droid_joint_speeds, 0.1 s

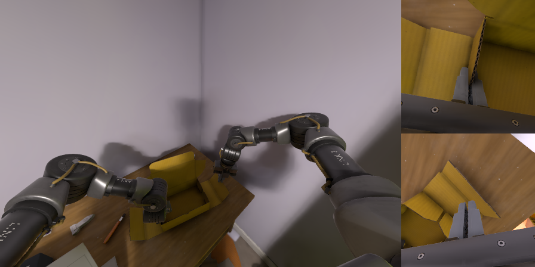R joints 90 35 -112 95 -60 -1 -11, 551 -244 932, 5 14 -99, -33 -93 -14, 3. L joints 82 3 -124 100 -67 -39 20, 508 87 858, 44 8 -89, 17 -99 0, 3. Torso joints 833. Base. Camera 150 -23 1548, 79 -22 -57, -26 -97 0

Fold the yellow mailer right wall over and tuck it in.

[0.10, 0.21, -0.30, -0.09, 0.25, 0.03, -1.74, 1.00, -0.01, 0.00, 0.00, 0.00, 0.01, -0.01, -0.01, 1.00, 0.003, 0.000, 0.000, 0.00]
